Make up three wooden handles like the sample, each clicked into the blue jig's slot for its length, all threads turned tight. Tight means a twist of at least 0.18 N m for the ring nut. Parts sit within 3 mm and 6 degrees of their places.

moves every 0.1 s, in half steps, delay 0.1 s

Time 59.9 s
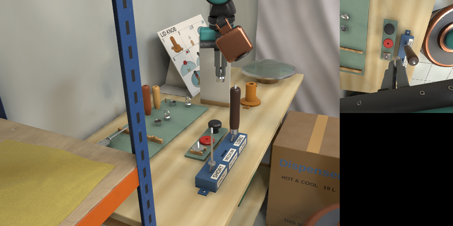C526 R532577466499600501599501488004

R547498471
R526502485
hold
hold
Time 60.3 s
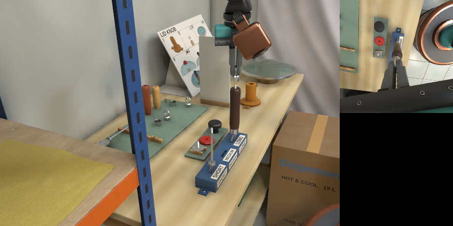C526 R540576461500600500599500487004

hold
hold
R501506498
R500514500
R500520500
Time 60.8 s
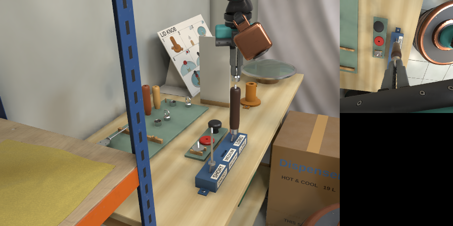C526 R540576461500600500599500487004

R502520501
R502520501
R503518499500508500500
R503512499500544500500
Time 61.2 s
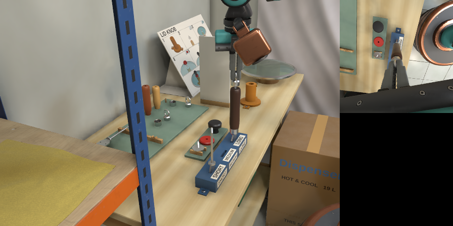C526 R540580462500600500599500486004

R501506498500586500500
R503502499500622500500
R503502499500640500500
R503502499500648500500
